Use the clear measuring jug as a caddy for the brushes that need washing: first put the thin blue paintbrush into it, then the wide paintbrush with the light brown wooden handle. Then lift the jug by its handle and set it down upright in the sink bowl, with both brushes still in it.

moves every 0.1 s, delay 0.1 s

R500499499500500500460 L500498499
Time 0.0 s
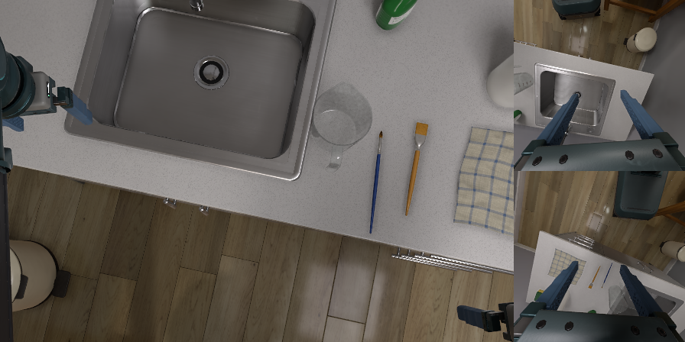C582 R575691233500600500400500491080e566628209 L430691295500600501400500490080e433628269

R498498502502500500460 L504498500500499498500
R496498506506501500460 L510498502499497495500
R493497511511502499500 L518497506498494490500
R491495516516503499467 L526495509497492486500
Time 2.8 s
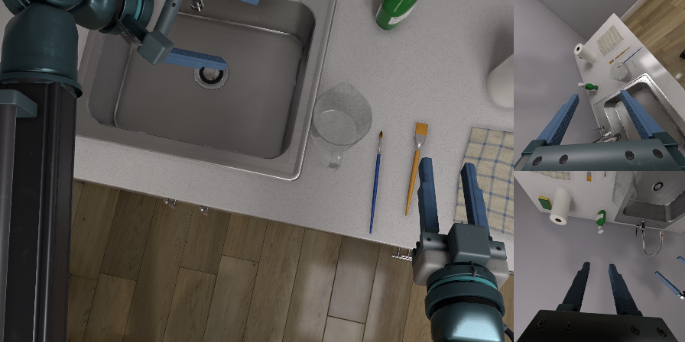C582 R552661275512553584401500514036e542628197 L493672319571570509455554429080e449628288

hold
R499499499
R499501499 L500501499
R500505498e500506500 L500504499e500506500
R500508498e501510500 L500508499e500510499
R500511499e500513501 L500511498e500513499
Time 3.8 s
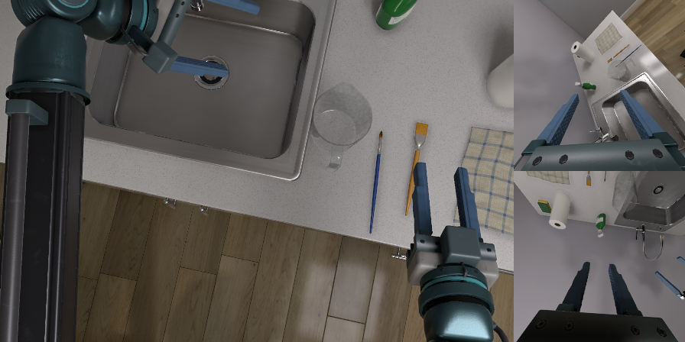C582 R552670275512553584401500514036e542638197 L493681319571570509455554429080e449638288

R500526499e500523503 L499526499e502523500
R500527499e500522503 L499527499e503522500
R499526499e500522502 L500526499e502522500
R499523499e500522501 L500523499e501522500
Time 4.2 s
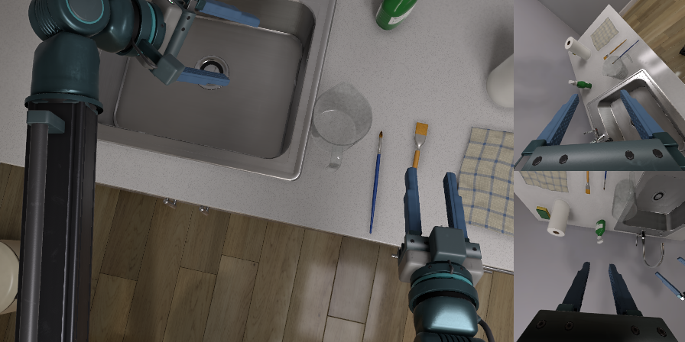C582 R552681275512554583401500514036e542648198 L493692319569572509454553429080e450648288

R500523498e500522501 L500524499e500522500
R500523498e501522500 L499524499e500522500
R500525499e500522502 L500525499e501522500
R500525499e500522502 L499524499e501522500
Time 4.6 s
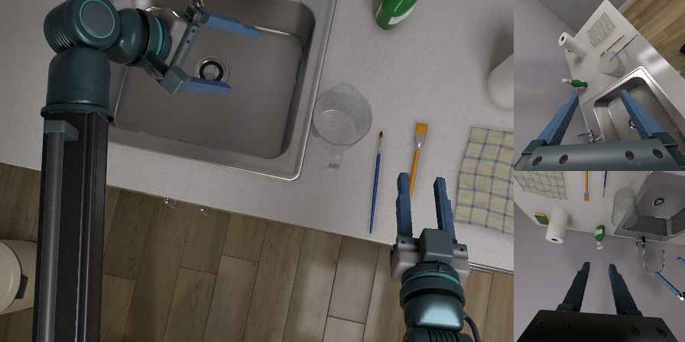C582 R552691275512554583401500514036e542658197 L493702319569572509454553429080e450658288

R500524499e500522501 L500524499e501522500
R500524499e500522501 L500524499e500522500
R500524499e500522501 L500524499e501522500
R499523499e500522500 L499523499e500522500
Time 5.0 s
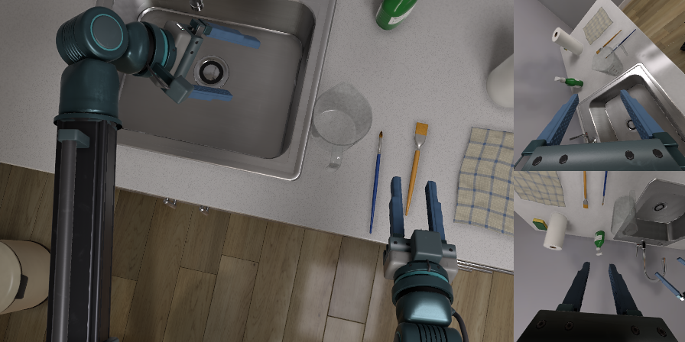C582 R552702275512554583401500514036e542668198 L493712319569572509454553429080e450668288

R499523499e500522500 L499523499e500522499
R500524499e500522501 L500524499e501522500
R500524499e501522501 L500525499e501522500
R500525499e500522501 L500525499e501522500
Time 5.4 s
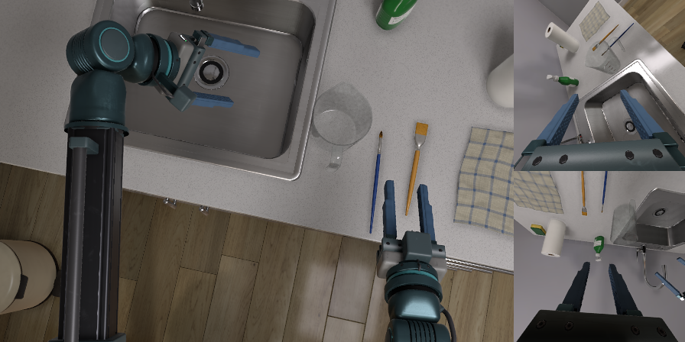C582 R552710275512554583401500514036e542676197 L493721319569571509454553429080e449676288

R500523499e500522500 L500523499e500522499
R500523499e500522500 L500523499e500522499
R500523499e500522500 L499524499e500522499
R500524499e500522501 L499524499e500522499
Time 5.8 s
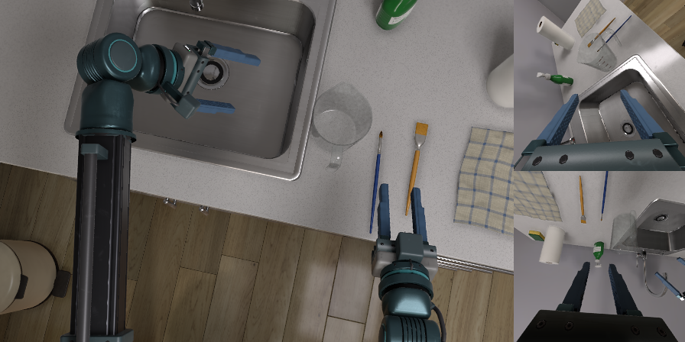C582 R552721275512554583401500514036e542688197 L493732319569571509454553429080e449688288

R500523499e500522501 L500523499e500522499
R500523499e500522500 L500523499e500522499
R499524499e500522501 L500524499e501522500
R499524499e500522501 L499524499e500522500
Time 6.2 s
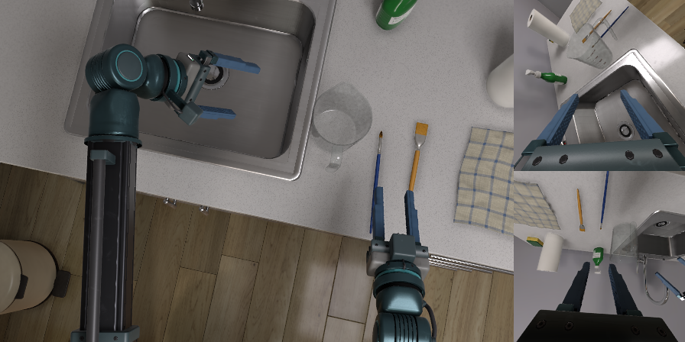C582 R552731275512554583401500514036e542698197 L493742319570571509454553429080e449698288

R500524499e500522501 L500524499e501522500
R500523499e501522501 L500524499e500522500
R500524499e500522501 L500524499e501522500
R500524499e500522501 L500524499e501522500
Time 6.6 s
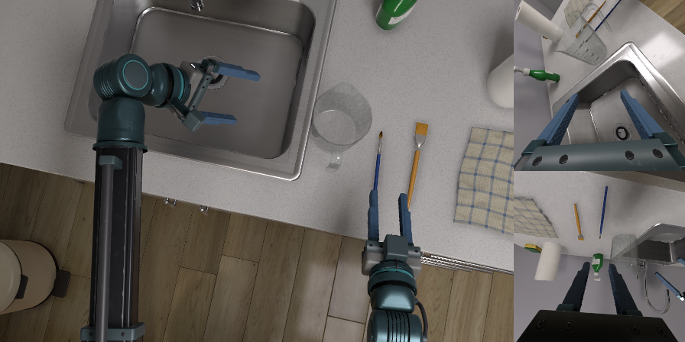C582 R552741275512554583401500514036e542708197 L493752319569571509454553429080e449708288

R500524499e500522501 L500524499e501522500
R500523499e500522501 L500524499e500522500
R500523499e500522501 L499523499e500522500
R500522499e500522500 L499522499e499522500
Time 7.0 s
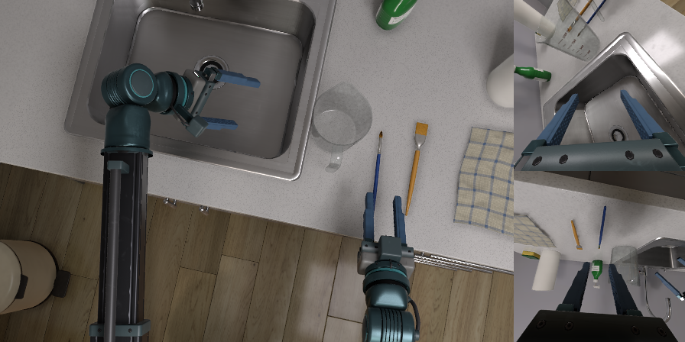C582 R552750275512554583401500514036e542716197 L493761319569572509454553429080e450716288

R500519499e500522499 L500519499e498522500
R500515499e500520499 L500515499e498520500
R499511499e500514500 L500511500e499514500
R499507499e500509501 L500507500e500509500
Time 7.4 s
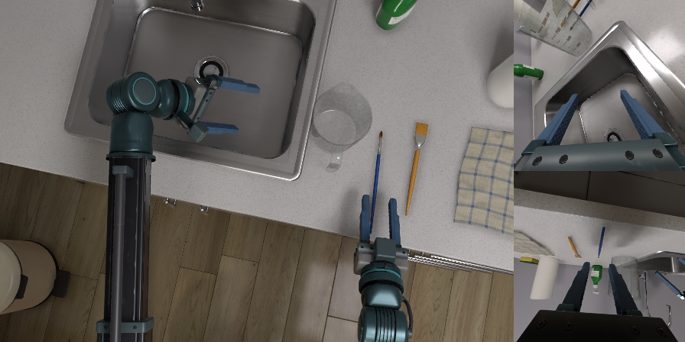C582 R552759275512553584401500514036e542725197 L493770319571570509455554429080e449725288

R500504499e500505501 L500503499e500505500
hold
hold
hold
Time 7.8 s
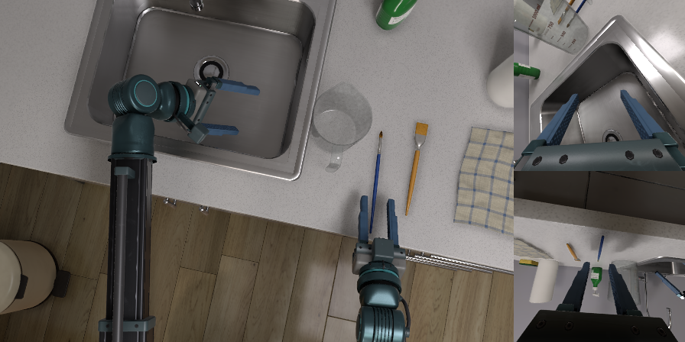C582 R552761275512553584401500514036e542728197 L493772319571570509455554429080e449728288

R500501499 L500501499
R500507499e500509501 L500507499e500509500
R500513500e500514501 L500513500e500514500
R500513500e500514501 L500513500e500514500
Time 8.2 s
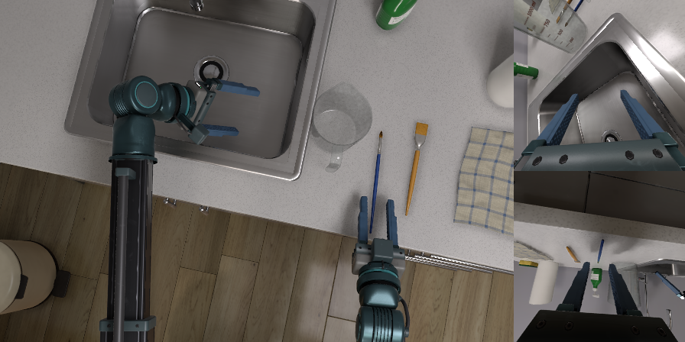C582 R552765275512553584401500514036e542731197 L493776319571570509455554429080e449731288

R499507499e500509500 L500507499e500509500
hold
hold
hold
hold
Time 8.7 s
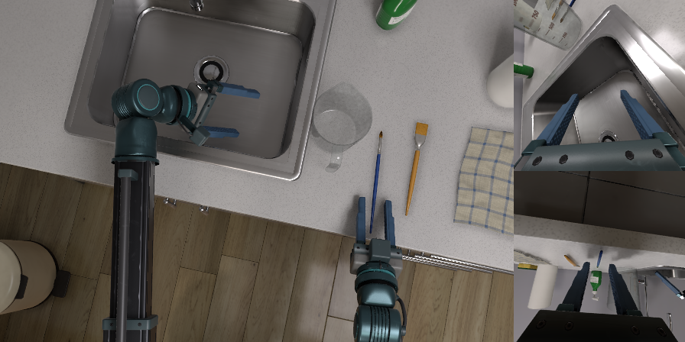C582 R552767275512553584401500514036e542733197 L493778319571570509455554429080e449733288

R500499500
R500501500498500500500
R500503500497500500500
R500503500497499500500
R500503500497499500500
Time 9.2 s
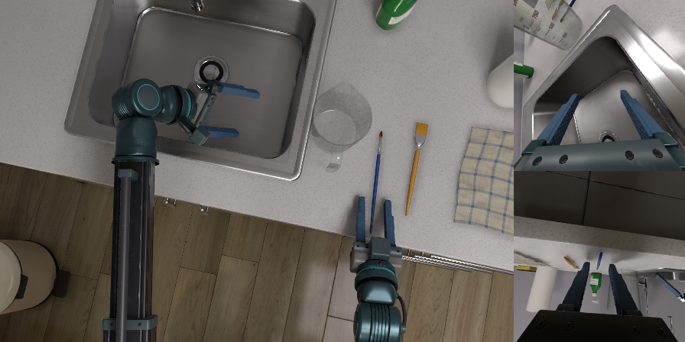C582 R552768275511555583401500514036e542733198 L493778319571570509455554429080e449733288

R500503500497500501500
R500502500
R500498499500500500500
R500499499
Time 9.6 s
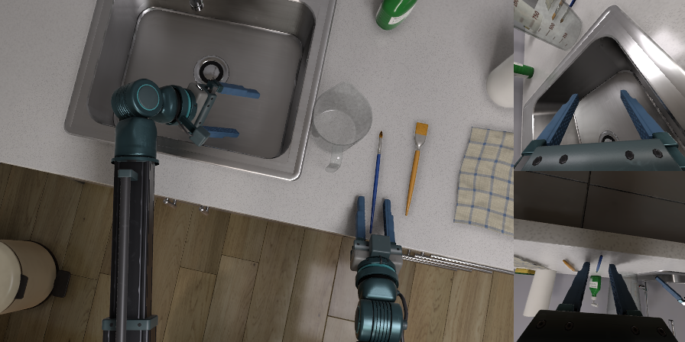C582 R552769275511557581401500513036e542733199 L493778319571570509455554429080e449733288

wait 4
R500499500500500500464
hold
hold
hold
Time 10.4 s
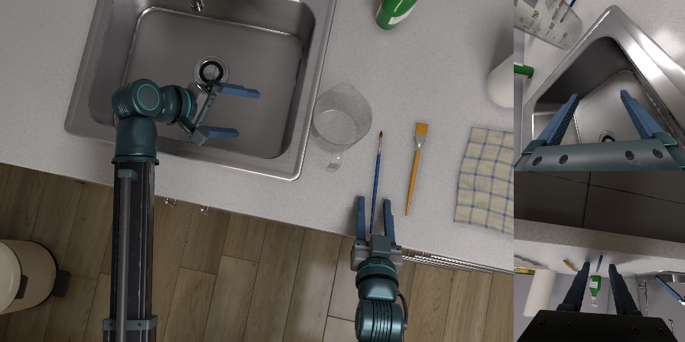C582 R552769275511557582401500513022e542733199 L493778319571570509455554429080e449733288

hold
hold
hold
hold
R500495499e499496501 L500494499e500496500
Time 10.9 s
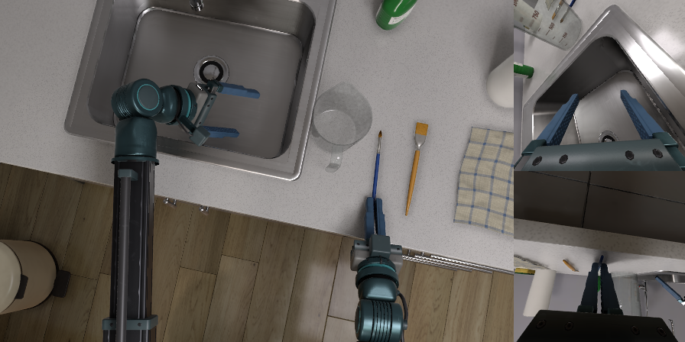C582 R552769276511557582401500513005e542733199 L493778319571570509455554429080e449733288

R500489499e499489501 L500488499e500489500
R500481499e500483500 L500480499e500483500
R500474499500500500500e499479499 L500474499e498479500
R500469499e499477498 L500468499e497477500
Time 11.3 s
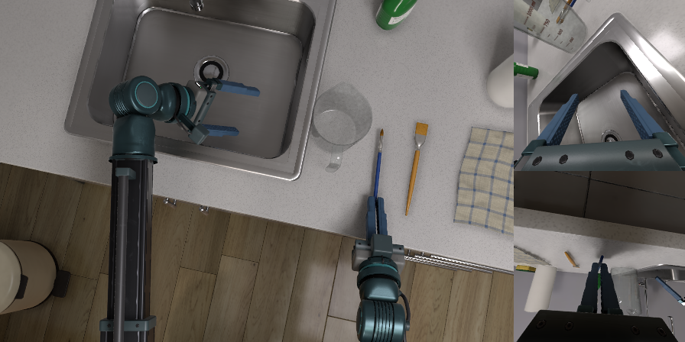C582 R552764276511557581401500513005e542730199 L493773319571570509455554429080e449730288

R499470499e499477498 L499469499e497477500
R499471499e499478499 L499471500e498478501
R500472500e500478500 L500472500e500478501
R500473499e500478500 L500473499e500478500
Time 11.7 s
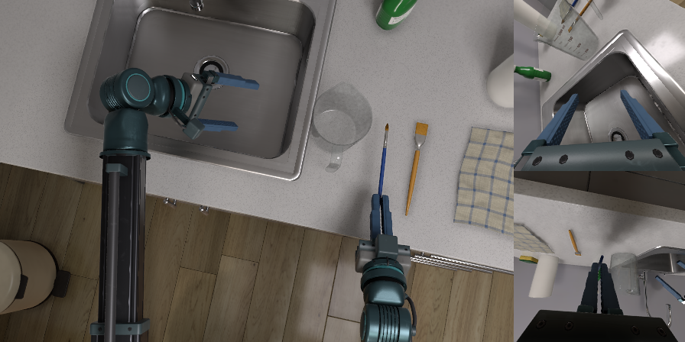C582 R552752276511556582401500513005e542717198 L493760319572569509456555429080e448717288

R500473499e500478500 L500473499e500478500
R500474499e500478501 L500473499e500478500
R500475499e500478501 L500474499e501478500
R500479499e500478503 L500478499e503478501
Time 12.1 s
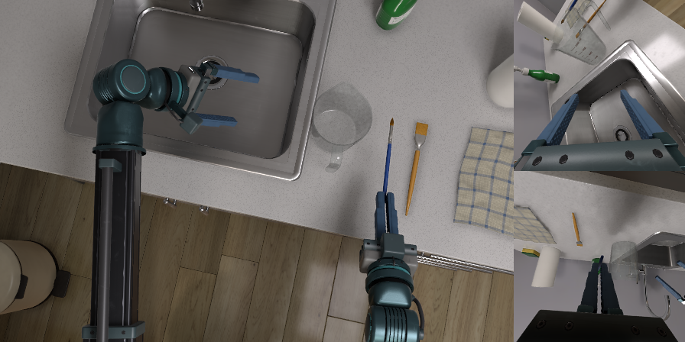C582 R552742276511556582401500513005e542707199 L493751319572569509456555429080e448707288

R500485499e500484503 L500485499e503484501
hold
hold
R500498500500499496500
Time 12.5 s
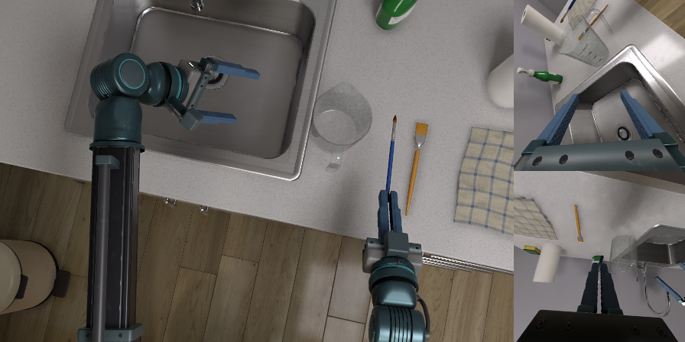C582 R552739276511557581401500513005e542703199 L493747319571570509455554429080e449703288

R500497500500497492500
R500496501499495487500
R500495501499494483500
R500493502499494481500
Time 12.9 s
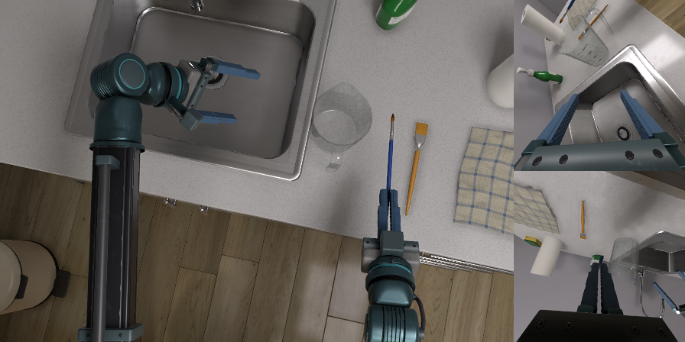C582 R552738276516556581402518507005e540703200 L493747319571570509455554429080e449703288

R500493502499494481500
R500492502499494482500
R499492502499494482500
R500491501498494481500
